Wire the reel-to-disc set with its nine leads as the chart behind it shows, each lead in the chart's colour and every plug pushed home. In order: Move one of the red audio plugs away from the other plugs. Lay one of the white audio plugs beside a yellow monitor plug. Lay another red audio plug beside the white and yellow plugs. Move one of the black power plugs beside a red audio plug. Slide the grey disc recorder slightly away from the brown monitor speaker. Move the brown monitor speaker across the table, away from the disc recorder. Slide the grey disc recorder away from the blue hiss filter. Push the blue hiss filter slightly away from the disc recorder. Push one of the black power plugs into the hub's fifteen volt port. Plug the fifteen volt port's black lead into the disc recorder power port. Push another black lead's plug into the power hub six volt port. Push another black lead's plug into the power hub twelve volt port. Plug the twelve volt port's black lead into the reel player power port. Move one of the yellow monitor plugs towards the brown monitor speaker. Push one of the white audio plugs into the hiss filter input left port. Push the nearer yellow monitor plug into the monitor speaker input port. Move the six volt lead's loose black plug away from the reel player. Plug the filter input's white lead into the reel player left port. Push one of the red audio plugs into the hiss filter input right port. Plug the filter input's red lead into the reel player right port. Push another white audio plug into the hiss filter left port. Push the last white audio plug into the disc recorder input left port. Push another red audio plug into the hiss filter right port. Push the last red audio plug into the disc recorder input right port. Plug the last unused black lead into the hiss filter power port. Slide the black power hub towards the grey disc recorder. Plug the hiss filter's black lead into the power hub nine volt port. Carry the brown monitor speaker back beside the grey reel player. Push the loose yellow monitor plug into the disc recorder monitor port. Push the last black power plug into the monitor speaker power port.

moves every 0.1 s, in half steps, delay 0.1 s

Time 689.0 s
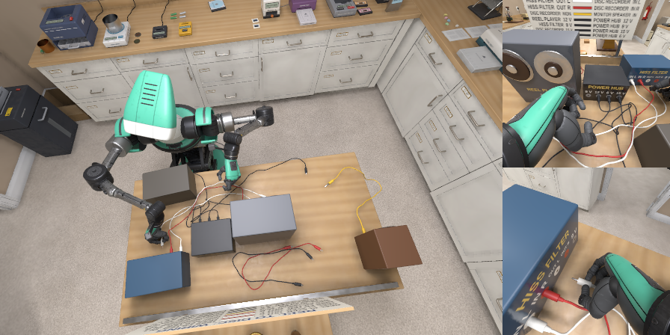C565 R384773279534587465406529482001t518535606i519556608m507546562r490543556l478542551e318725343 L454739336446580473453499589015t517474606i517432608m506457574r490460566l479461560e506745437

L434494415494510507500
L436494414496510506500
L435494413496508506500
L434492413496508506500e481472408
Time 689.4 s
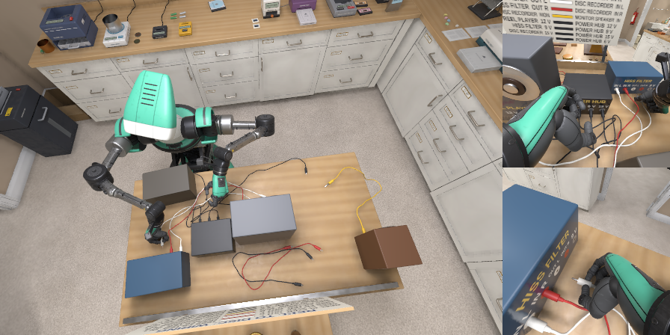C565 R384773279534587465406529482001t518535606i519556608m507546562r490543556l478542551e318725343 L440739318441577475460499592015t517474606i517432608m506457574r490460566l479461560e506738417

L434492413494508507500e474470411
L435492413494510507500e469474415
L435494413496510506500
L435494413497508508500
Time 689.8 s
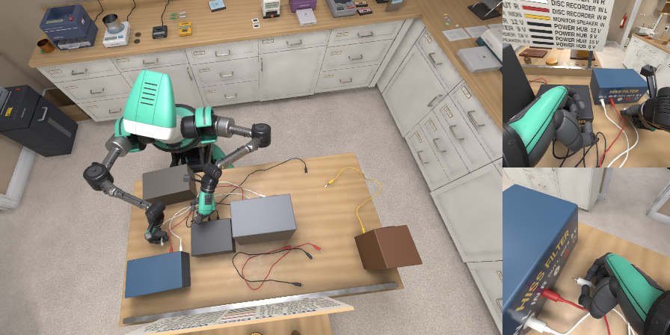C565 R384773280534587465406529482001t518535606i519556608m507546562r490543556l478542551e319725343 L426738300436574478467499594015t517474606i517432608m506457574r490460566l479461560e501732398

L434492413497508508500
L435492413496508506500
L441492410496508506500e436490423
L447494405496508506500e432494429
